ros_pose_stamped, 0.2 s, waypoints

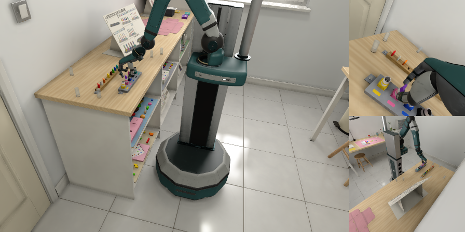R 140 -444 865, 9 -3 -100, 1 -100 3, 12, tips 15 28 125, 15 66 125, 6 43 74. Base. Camera 1239 57 1526, -77 -14 -62, -23 97 6
pose: {position: {x: 0.1398, y: -0.4444, z: 0.8653}, orientation: {x: 0.999, y: 0.008, z: 0.047, w: 0.016}}
gripper: {position: 0.0121}
thumb: {thumb_x: 0.0151, thumb_y: 0.0276, thumb_z: 0.1247}
index: {index_x: 0.0151, index_y: 0.0662, index_z: 0.1254}
middle: {middle_x: 0.0059, middle_y: 0.0432, middle_z: 0.0741}
base: {forward: 0.0000, left: 0.0000, turn_left: 0.000}

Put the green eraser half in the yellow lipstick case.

pose: {position: {x: 0.1388, y: -0.4463, z: 0.8810}, orientation: {x: 0.999, y: 0.008, z: 0.047, w: 0.016}}
gripper: {position: 0.0116}
thumb: {thumb_x: 0.0151, thumb_y: 0.0278, thumb_z: 0.1247}
index: {index_x: 0.0149, index_y: 0.0659, index_z: 0.1253}
middle: {middle_x: 0.0057, middle_y: 0.0436, middle_z: 0.0735}
base: {forward: 0.0002, left: 0.0000, turn_left: 0.000}
